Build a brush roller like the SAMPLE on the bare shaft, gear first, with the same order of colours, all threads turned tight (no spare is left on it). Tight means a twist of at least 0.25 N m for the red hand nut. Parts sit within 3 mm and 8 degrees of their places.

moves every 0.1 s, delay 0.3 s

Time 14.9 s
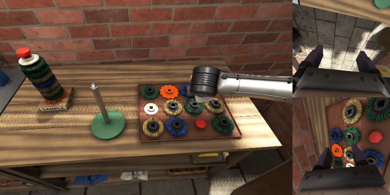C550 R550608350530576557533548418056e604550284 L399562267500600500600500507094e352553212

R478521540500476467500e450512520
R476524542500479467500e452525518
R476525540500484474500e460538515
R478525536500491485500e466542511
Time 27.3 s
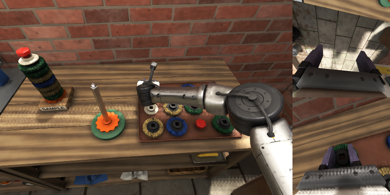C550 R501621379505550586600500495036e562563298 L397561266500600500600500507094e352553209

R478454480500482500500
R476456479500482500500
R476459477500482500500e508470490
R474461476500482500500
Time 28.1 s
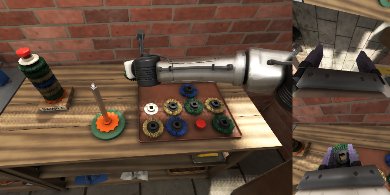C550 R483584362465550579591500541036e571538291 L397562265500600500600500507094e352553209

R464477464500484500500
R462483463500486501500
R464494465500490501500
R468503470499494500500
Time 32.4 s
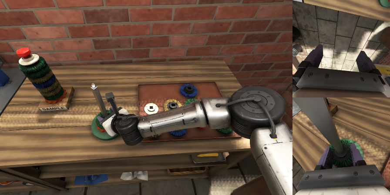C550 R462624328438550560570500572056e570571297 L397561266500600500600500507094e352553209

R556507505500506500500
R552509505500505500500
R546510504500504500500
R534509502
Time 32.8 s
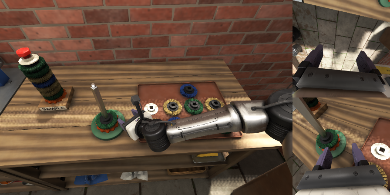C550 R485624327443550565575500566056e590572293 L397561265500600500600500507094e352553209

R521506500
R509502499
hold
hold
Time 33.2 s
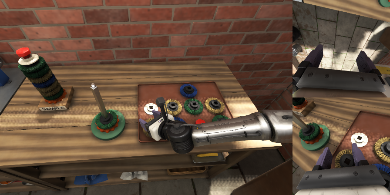C550 R502628328446550568578500563056e603574287 L397562265500600500600500507094e351553209

R499507501
R500513500
R500516499
R500514500500500500460
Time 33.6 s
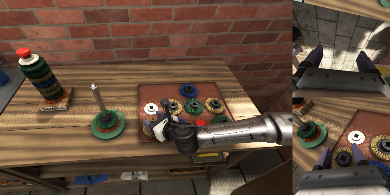C550 R504629328445550568578500563056e604575287 L397562266500600500600500507094e352553209

R500510500499500499460
R500505500500500499460
R500502500500500500500
R500501500500500500460
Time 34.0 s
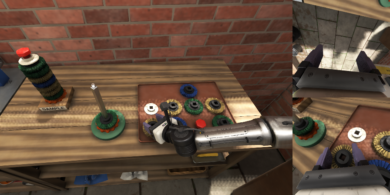C550 R504635328446550567578500563056e603579287 L397562265500600500600500507094e352553209

R500500500500500500460
R500500500500500500463
hold
hold
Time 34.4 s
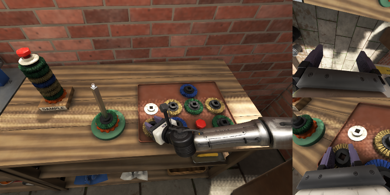C550 R504636328446550567578500563037e603579287 L397562265500600500600500507094e352553209

R500492500
R499482500e501483501
R497467501500501500500e498472503
R494456501500502500500e496465502
R491449501500506500500e489460504
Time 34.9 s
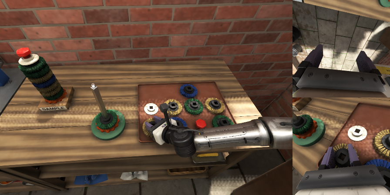C550 R504634328446550567578500563037e603576287 L397562265500600500600500507094e352553209

R488447501500510500500e483461505
R484446502500513500500
R482450502500514500500
R480448502500516500500
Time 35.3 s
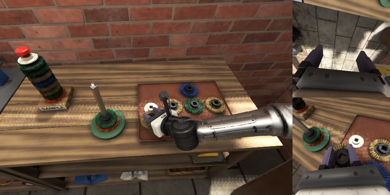C550 R501614328450550571582500558037e599560289 L397560265500600500600500507094e352552209

R478451503500517500500
R475452503500517500500
R472454503500516500500
R468457503501516500500
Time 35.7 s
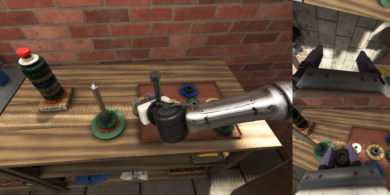C550 R493594329466551579592500539037e586546291 L397562265500600500600500507094e352553209

R465462503501515500500
R459468504500514500500
R455476505500512500500
R455491506500509500500
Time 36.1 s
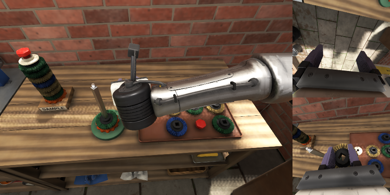C550 R481575330486550585599500516037e565535290 L397562266500600500600500507094e352553209

R459503506501505500500e451505495
R470510505501502500500e466507496
R482509504
R493506503
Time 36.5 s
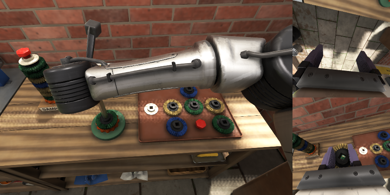C550 R463568333500551586600500500037e542534288 L397562266500600500600500507094e352553209

hold
hold
hold
R501504500
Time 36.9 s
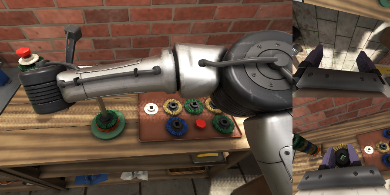C550 R456570334501550587600500499037e537536288 L397561266500600500600500507094e352553209

R501508500
R501510500
R500510500
R500509500
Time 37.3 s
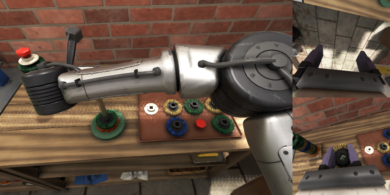C550 R456572334500550587600500500037e537537288 L397561266500600500600500507094e352553209

R500510500
R500515500
R500523500
R500532500
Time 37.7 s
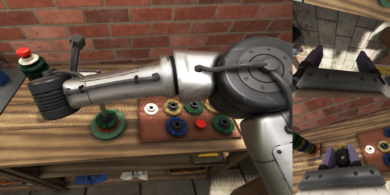C550 R457576334500550587600500500037e537539289 L397561265500600500600500507094e352553209

R500541500
R500547500
R500549500e493526505
R500550500e492527504
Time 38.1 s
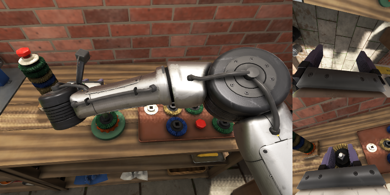C550 R456589334500550587600500500037e535546291 L397561265500600500600500507094e352553209

R500548500e492527503
R500541500e493524502
R500531500
R500520500
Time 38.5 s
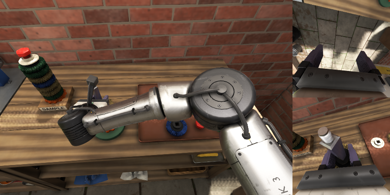C550 R456610334501550587600500499037e532557293 L397562266500600500600500507094e352553209

R500511500500500500513
R500504500
hold
hold
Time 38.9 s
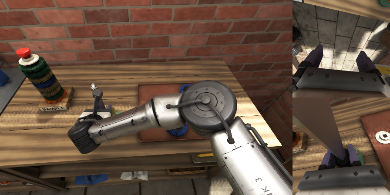C550 R456619334500550587600500500037e531563293 L397562266500600500600500507094e352553209

hold
hold
hold
hold
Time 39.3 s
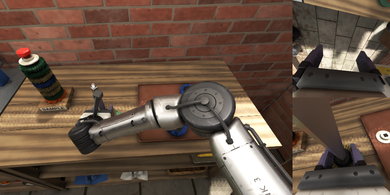C550 R456620334500550587600500500050e531563293 L397562265500600500600500507094e352553209

R500499492500500500506
R501497483
R507493473
R516491469500501500500
R530493479500502500500
R542496494500503500500
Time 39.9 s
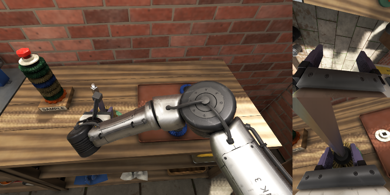C550 R457619329500550587600500500050e532562293 L397562265500600500600500507094e352553209

R550499509500504500500e539489506
R552502519500504499500e541492505
R550504525500505499500e542496504
R549506527499505500500e543501503
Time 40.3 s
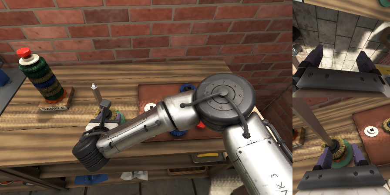C550 R470616322502550587600501497056e544557296 L397562266500600500600500507094e352553209

R548507528500505500500e540502501
R548508529500505500500e538501499
R547509530500505500500e534503498
R547510530500505500500e533504497
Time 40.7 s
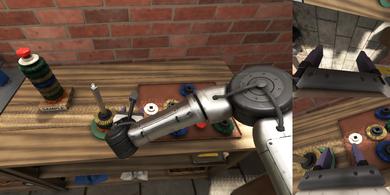C550 R491618333508550586600500490056e561557297 L396561265500600500600500507094e352553209

R546511529500504500500e532506496
R546512527500503500500e531506495
R544513524500502500500e530506494
R539513520500502500500e526505494
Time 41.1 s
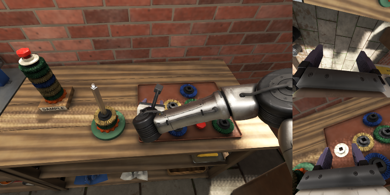C550 R511622345515550585599500483056e576558296 L397562266500600500600500507094e352553209

R529511513
R517507507
R508504503
hold
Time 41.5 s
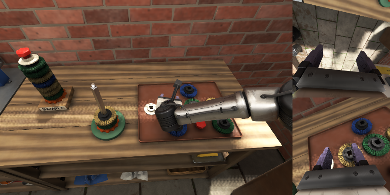C550 R528627355517550585598500480056e586561293 L397562265500600500600500507094e351553209

hold
hold
hold
R499506500
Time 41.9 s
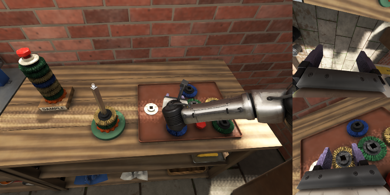C550 R531629356517550585598500480056e588561293 L397562266500600500600500507094e352553209

R499513500e501514501
R500516500e502520501
R501515500500500500460e504520500
R500510500500500500460
R500506500500500500460
hold
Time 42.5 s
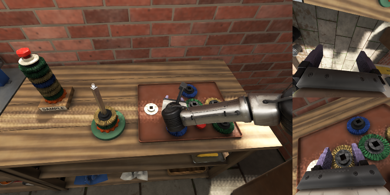C550 R531634356517550585598500480056e588568293 L397562265500600500600500507094e352553209

R500500500500500500460
R500500500500500500462
hold
hold
